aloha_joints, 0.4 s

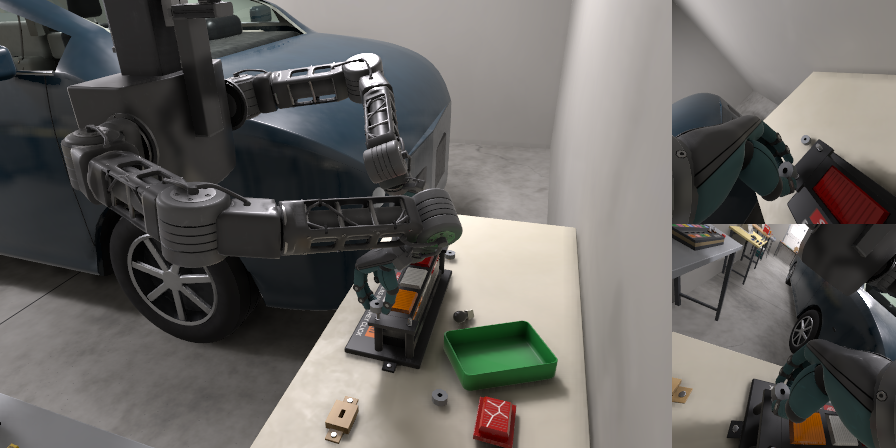R joints 85 28 -93 64 119 -104 -122, 541 -171 979, 2 0 -100, -94 34 -1, 18, tips 15 29 124, 24 64 125, 6 62 125, -10 43 56. L joints 99 21 -111 93 76 -103 145, 538 130 982, 0 0 -100, -28 -96 0, 18, tips 15 -28 124, 24 -60 125, 6 -62 125, -10 -44 55. Torso joints 370. Base. Camera 770 -866 1517, -36 82 -45, 93 37 -6
[1.724, 0.366, -1.930, 1.631, 1.329, -1.796, 2.524, 0.19, 0.015, -0.028, 0.124, 0.024, -0.060, 0.125, 0.006, -0.062, 0.125, -0.010, -0.044, 0.055, 1.487, 0.486, -1.620, 1.109, 2.074, -1.807, -2.134, 0.19, 0.015, 0.029, 0.124, 0.024, 0.064, 0.125, 0.006, 0.062, 0.125, -0.010, 0.043, 0.056, 0.370, 0.000, 0.000, 0.000]

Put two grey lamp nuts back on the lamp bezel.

[1.724, 0.369, -1.931, 1.633, 1.327, -1.794, 2.522, 0.04, 0.016, -0.042, 0.120, 0.023, -0.054, 0.123, 0.006, -0.054, 0.122, -0.010, -0.044, 0.055, 1.479, 0.486, -1.617, 1.110, 2.071, -1.802, -2.130, 0.04, 0.017, 0.044, 0.120, 0.022, 0.055, 0.122, 0.006, 0.055, 0.122, -0.010, 0.043, 0.056, 0.370, 0.000, 0.000, 0.000]
